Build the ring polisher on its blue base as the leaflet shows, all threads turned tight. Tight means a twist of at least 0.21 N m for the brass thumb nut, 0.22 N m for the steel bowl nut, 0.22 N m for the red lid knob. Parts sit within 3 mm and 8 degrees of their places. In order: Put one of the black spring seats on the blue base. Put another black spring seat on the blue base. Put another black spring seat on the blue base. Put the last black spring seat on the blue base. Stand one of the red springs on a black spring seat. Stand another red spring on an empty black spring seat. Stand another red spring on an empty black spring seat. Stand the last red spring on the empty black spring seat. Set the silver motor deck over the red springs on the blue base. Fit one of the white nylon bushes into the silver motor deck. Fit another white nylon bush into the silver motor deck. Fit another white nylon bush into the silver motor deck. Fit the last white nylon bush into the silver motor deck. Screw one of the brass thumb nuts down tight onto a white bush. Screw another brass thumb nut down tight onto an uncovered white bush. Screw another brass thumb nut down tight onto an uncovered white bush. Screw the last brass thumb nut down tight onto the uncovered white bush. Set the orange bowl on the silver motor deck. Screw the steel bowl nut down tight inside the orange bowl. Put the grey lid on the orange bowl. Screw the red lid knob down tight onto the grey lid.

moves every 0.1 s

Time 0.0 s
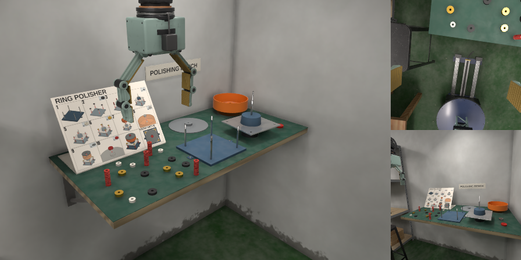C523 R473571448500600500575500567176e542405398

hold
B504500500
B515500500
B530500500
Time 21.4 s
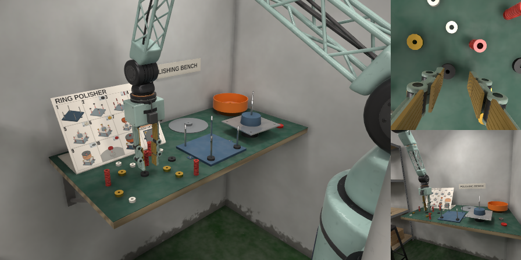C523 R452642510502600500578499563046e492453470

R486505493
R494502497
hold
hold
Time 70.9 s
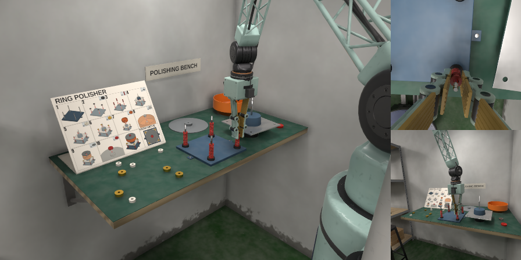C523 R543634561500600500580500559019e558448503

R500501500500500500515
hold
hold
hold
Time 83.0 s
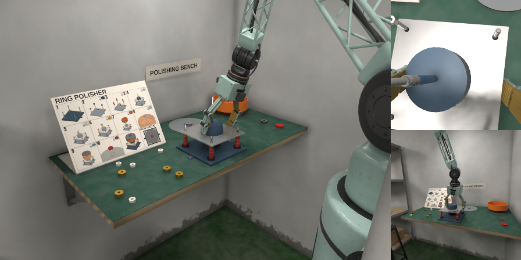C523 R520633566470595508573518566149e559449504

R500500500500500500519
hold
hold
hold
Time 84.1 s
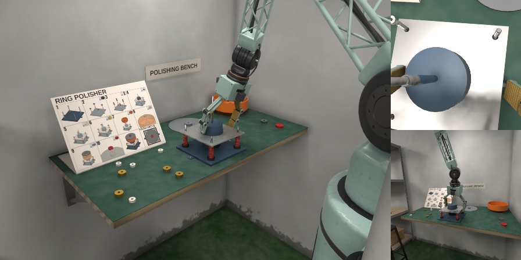C523 R520633566470595508573518566168e559449504

hold
R500500500
hold
hold
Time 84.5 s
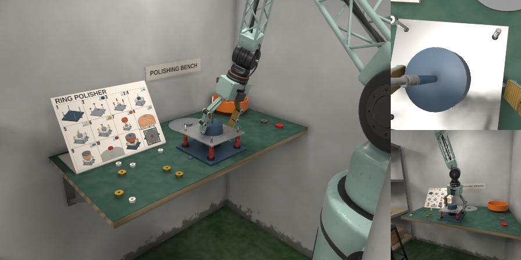C523 R520633566470595508573518566168e559449504

R500496500
R500489500
R500475500
R500463500
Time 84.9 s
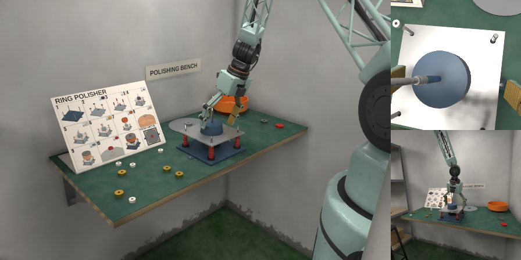C523 R520626566469595509573518566168e560445501

R500453499
R500449500
R500447500
R500448500499500500460
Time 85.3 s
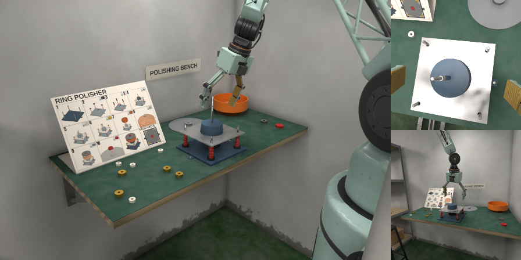C523 R520603566470595509574517566168e562431490

R499451500499499499460
R496456499498499499460
R487468495498500498500
R477481491499500498460
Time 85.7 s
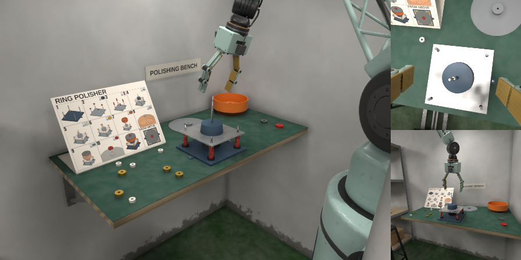C523 R517586564472596508574517565138e562421479

R464495487499499497460
R457504484499499497460
R453513482499499497460
R454517481499499497460
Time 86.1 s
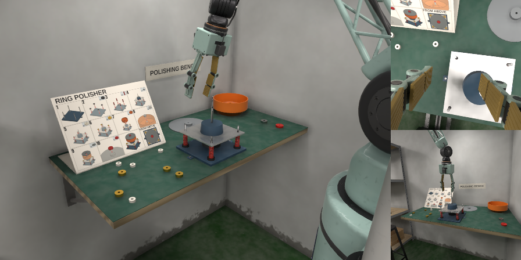C523 R498589557477597506574514566081e550421476

R455521481499500497460
R455523481499500497463
R456524483499499497500
R457526483499499497500
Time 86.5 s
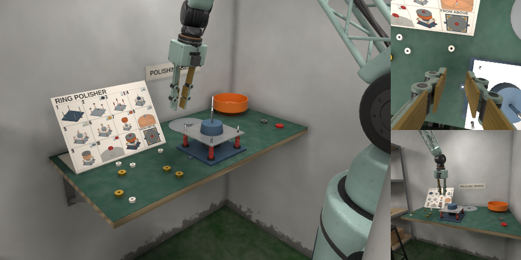C523 R478599550483598504574510566036e534428476

R457527483499500497500
R458526483500500498500
R459527484500500498500
R458529484500499498500
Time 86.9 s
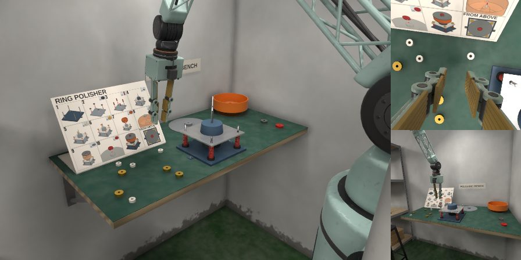C523 R460611542488599503575507566036e517438476

R458530483499499497500
R459530483499500497500
R460530484500500498500
R461531484500500498500
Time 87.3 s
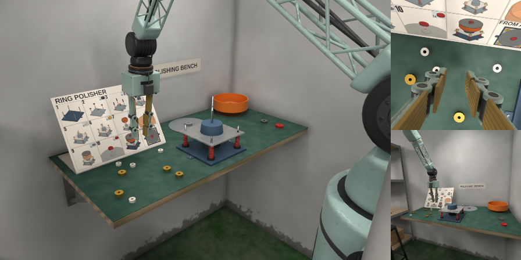C523 R442625535494600501575503567036e501451475

R461532484500500498500
R462533485500500498500
R466530486500500498500
R471526488500500499500
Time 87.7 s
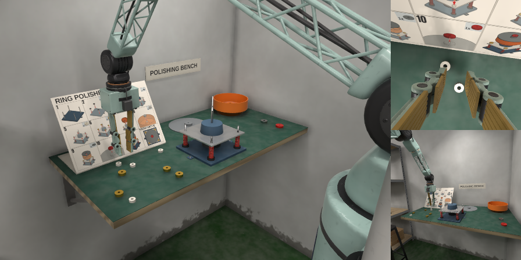C523 R426638529500600500575500566036e486466474

R480519492500500500500
R489512496
R495505499500499501500
hold
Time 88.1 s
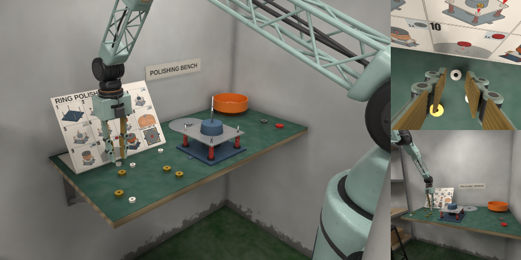C523 R421643527501600500574500567036e480472473

R501500500500500501500
R501499500
hold
hold
R500503500
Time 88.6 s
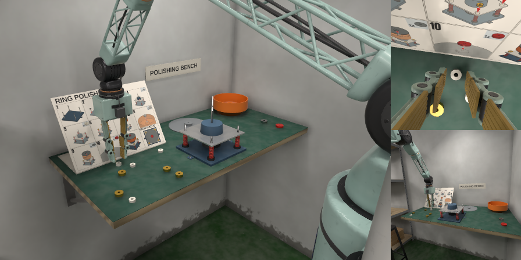C523 R421643527500600500574500567036e481472473

R500506500
R500511500
R500513500
R500511500
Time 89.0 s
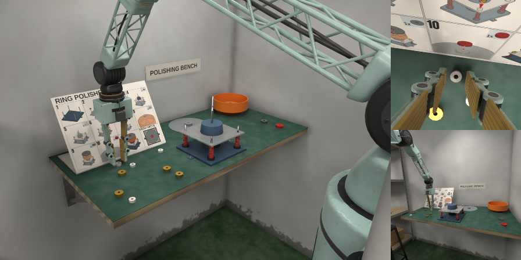C523 R421647527500600500574500567036e480475474

R500507500
R500503500
hold
hold
R500500500500500500473
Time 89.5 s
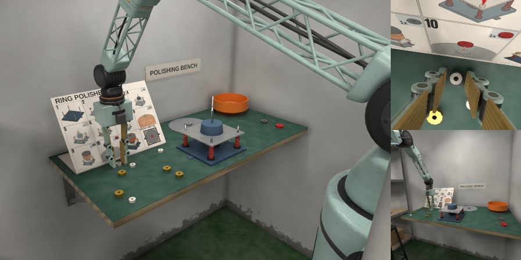C523 R421649527500600500574500567036e479476474

hold
hold
hold
hold
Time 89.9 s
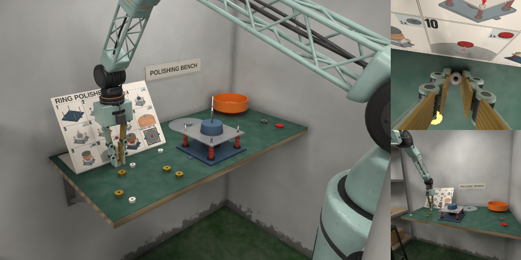C523 R421649527500600500574500567020e479476474

hold
hold
hold
R504496503
R510492507
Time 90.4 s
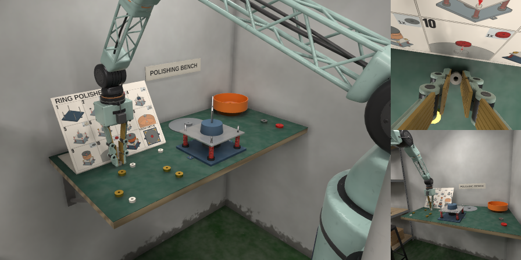C523 R422648528500600500574500567020e480476474

R519485513
R527480518
R535475523
R539474526
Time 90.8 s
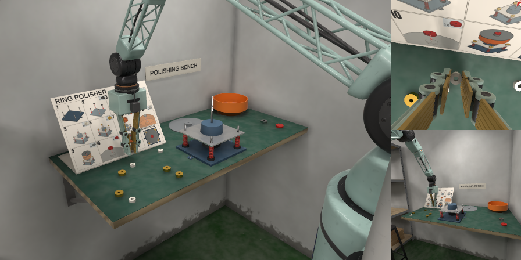C523 R435639537499600500574501567020e489468478

R541475528
R542476527
R541477528
R542478528
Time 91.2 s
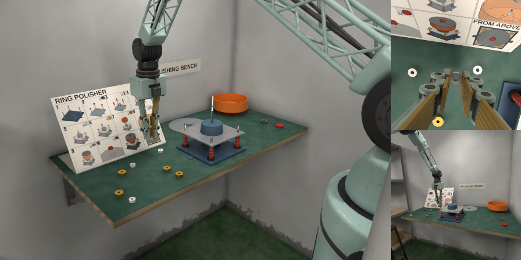C523 R454628549499600500574501567020e502459484

R543480529
R543481529
R542482529
R543483529
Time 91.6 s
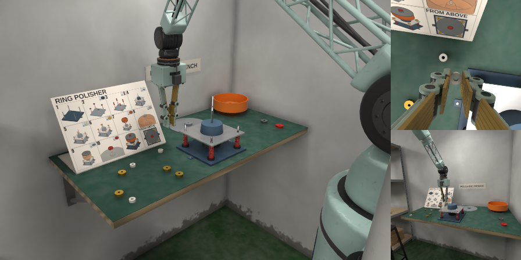C523 R473620561499600499574501567020e516453489

R544486530
R544488530
R545489530
R545491531
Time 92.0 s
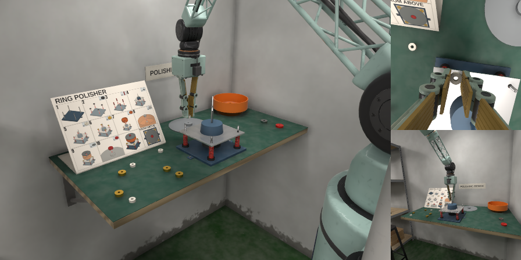C523 R492615574499600499574501567020e529451495

R545495531
R545500529
R541505527
R535508524
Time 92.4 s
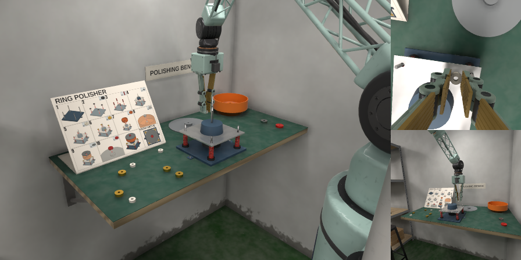C523 R511615587499600499574502567020e542454502

R524509517
R514507510
R506503503
hold
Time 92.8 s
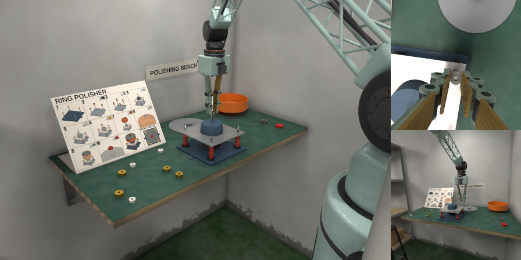C523 R517617591499600500574501567020e546457505

R499500499
hold
hold
hold
R500504500
